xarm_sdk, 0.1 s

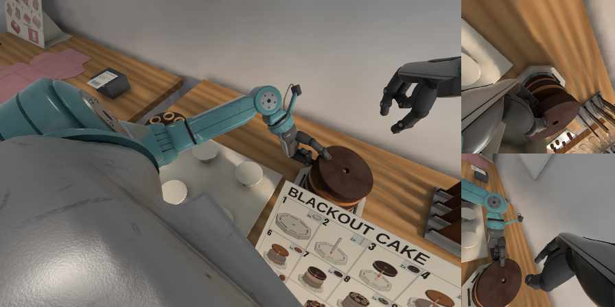R 501 119 1197, 0 0 -100, 58 82 0, 16, tips 15 25 125, 15 69 125, 7 43 75. L 484 186 1010, 35 -93 -13, 5 -12 99, 9, tips 15 -32 123, 15 -67 125, 7 -45 63. Base. Head 52 52. Camera 78 59 1485, 38 48 -79, 79 -62 0
right.set_servo_cartesian([500.6, 118.9, 1197.0, 179.8, 0.0, 144.7])
right.set_gripper_position(146)
right.move_thumb(15.1, 24.6, 124.5)
right.move_index(15.0, 68.9, 125.4)
right.move_middle(6.6, 43.3, 74.7)
left.set_servo_cartesian([484.3, 186.1, 1009.7, 97.2, 0.1, 20.8])
left.set_gripper_position(76)
left.move_thumb(15.1, -32.5, 123.2)
left.move_index(15.3, -67.5, 125.3)
left.move_middle(6.8, -44.6, 62.7)
base.move(0.0, 0.0, 0.0)
head.move(51.8, 52.1)

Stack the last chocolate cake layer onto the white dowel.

right.set_servo_cartesian([500.4, 118.9, 1196.8, 179.8, 0.0, 144.7])
right.set_gripper_position(145)
right.move_thumb(15.3, 25.2, 124.5)
right.move_index(15.0, 69.0, 124.9)
right.move_middle(6.6, 43.3, 74.8)
left.set_servo_cartesian([485.2, 184.3, 1008.5, 101.2, 0.2, 20.8])
left.set_gripper_position(0)
left.move_thumb(15.5, -38.4, 121.6)
left.move_index(16.2, -60.0, 123.7)
left.move_middle(6.8, -44.4, 63.2)
